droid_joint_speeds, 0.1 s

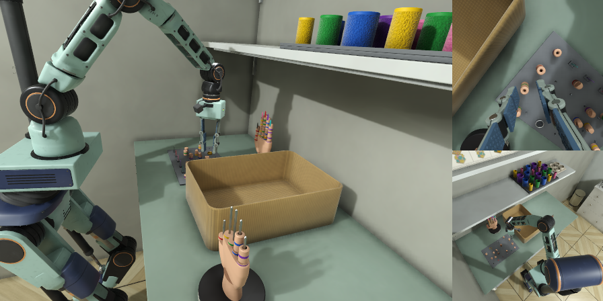R joints 4 33 27 103 -19 49 -33, 495 138 147, -1 -1 -100, -91 42 0, 32. Torso joints 352. Base. Camera 377 -792 531, 18 90 -39, 98 -17 6

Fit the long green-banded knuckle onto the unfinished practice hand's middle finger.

[-0.32, 0.48, -0.22, -0.31, -0.22, -0.16, 0.29, 0.77, 0.000, 0.000, 0.000, 0.00]
